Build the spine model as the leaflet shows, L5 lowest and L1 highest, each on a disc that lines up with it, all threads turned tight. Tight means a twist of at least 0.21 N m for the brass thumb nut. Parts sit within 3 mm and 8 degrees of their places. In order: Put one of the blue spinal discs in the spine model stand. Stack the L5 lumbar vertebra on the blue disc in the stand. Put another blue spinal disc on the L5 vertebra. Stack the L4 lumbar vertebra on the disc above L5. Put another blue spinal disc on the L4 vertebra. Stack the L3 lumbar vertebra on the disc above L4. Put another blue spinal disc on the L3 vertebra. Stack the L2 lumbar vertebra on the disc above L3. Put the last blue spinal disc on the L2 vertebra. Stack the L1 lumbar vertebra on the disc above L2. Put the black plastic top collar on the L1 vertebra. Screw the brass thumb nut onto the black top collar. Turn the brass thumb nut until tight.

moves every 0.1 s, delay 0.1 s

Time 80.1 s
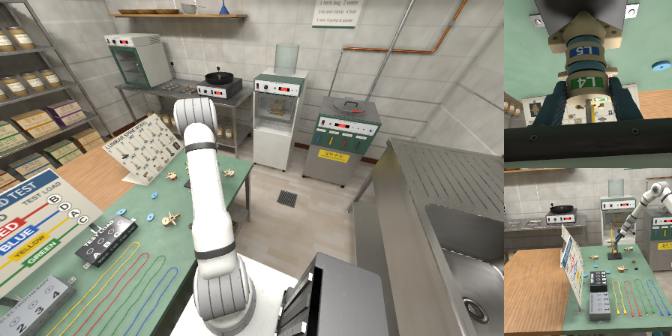C543 R418664429445581522462500407048e466553351 E432543

hold
hold
R500500500500500500500
hold
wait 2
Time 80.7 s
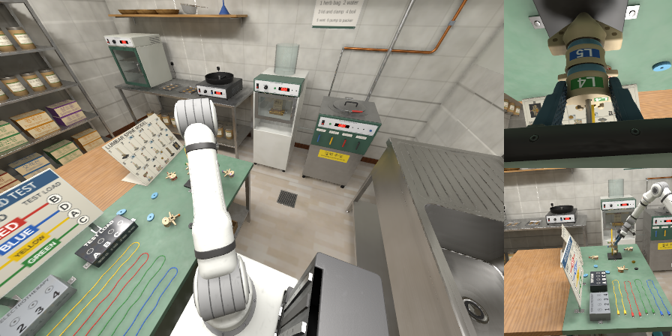C543 R418664429445580522462500407048e466553351 E432543

hold
hold
hold
hold
R500500500500500500515
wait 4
R505498498
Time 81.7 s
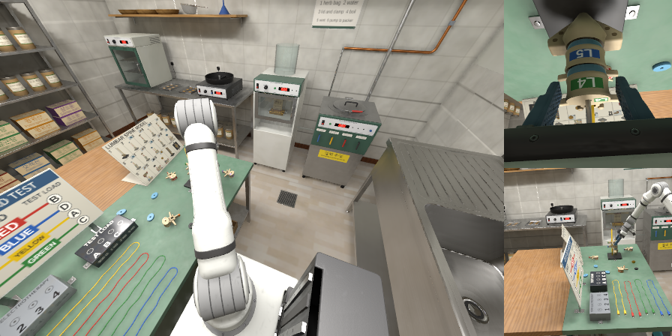C543 R418664429445580522462500407063e466553351 E432543

R513495495500500499500
R518491491
R518490489
R512487483
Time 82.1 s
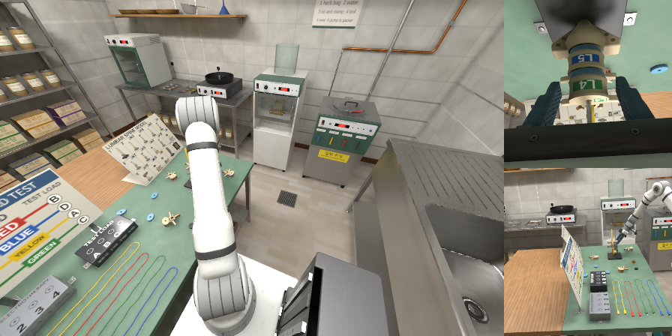C543 R422662427446581522462500407063e468550349 E432543

R505485475
R494485466500499499500
R482490459499497499500
R468500461499495499500
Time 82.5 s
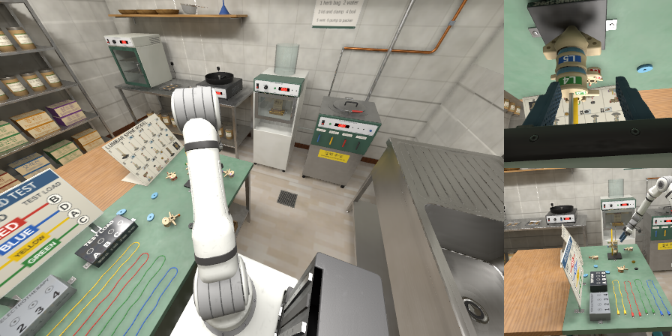C543 R425656417446581522462501407063e470542341 E432543

R457511469499493499500
R450519479500492500500
R448523486500492500500
R448525492500493500500
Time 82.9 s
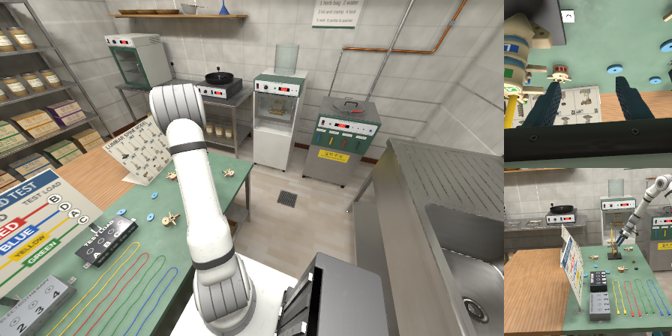C543 R408660403445582517471500404063e461541337 E432543

R448526497500494500500
R448527501500494501500
R448527503500495501500
R452526505500496501500
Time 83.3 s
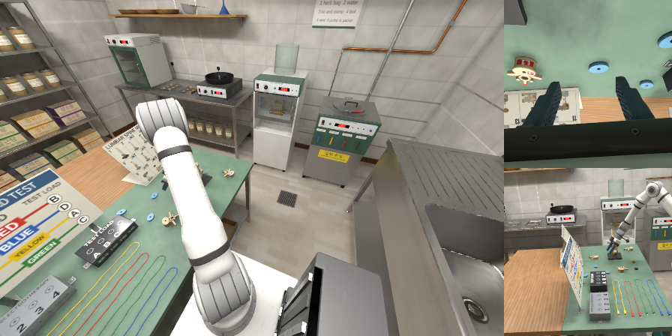C543 R383672401443582511482500402063e444555345 E432543

R457523506500496501500
R466519506500497501500
R476514505
R486508504501500501500
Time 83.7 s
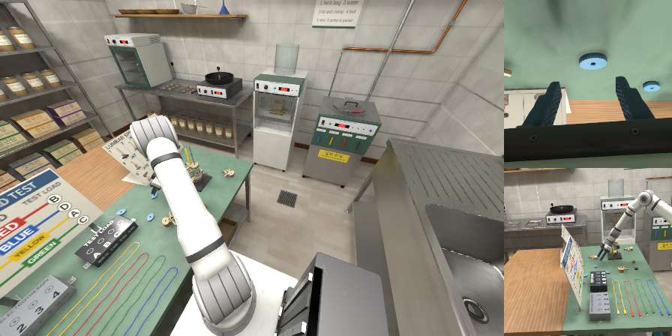C543 R366682403443582507487500401063e435566348 E432543

hold
R500500500500500501500
hold
R500500500
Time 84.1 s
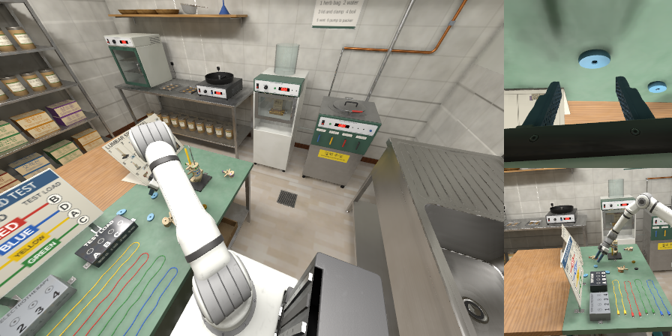C543 R364683404442581508487500401063e434567349 E432543

R498505499
R494513496
R491519494500499500500
R490521495
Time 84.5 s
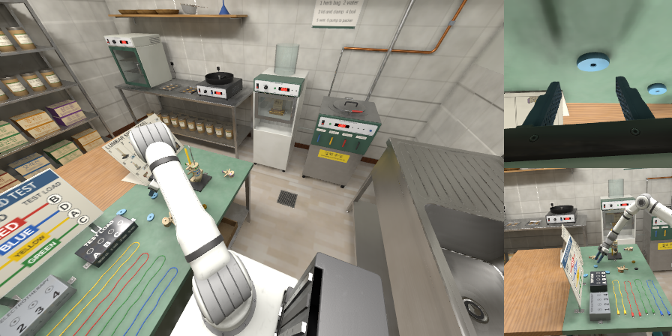C543 R362686404442581508487500401063e433569349 E432543

R492519498
R494514499500500500460
R497508500500500500460
R499503500500500500460
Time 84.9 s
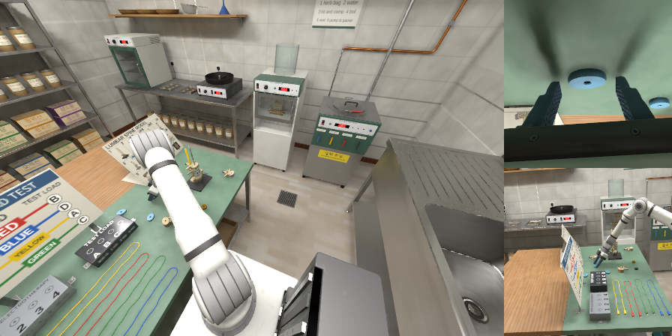C543 R359694402442581507488500401063e429575350 E432543

R500500500500500500460
R500499500500500500460
R500499500500500500490
R500499500500500500490
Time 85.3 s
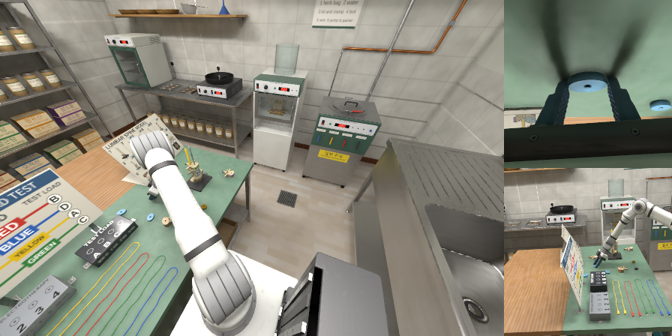C543 R359694402442581507488500401045e429576351 E432543

R500494500500500500490
R500485500
R504472502500501500500
R508460504
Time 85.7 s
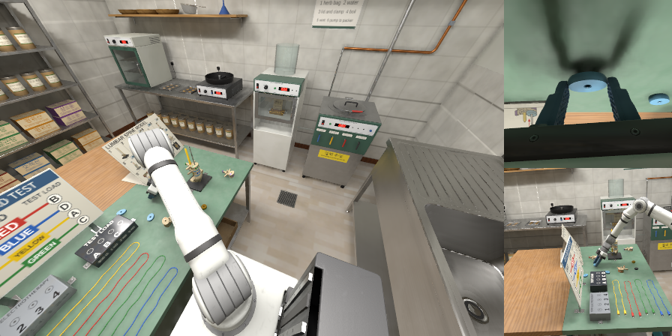C543 R359690402442581507488500401045e429574350 E432543

R514451506500502500500
R519446509500503500500
R522444512500504500500
R522444513500505500500
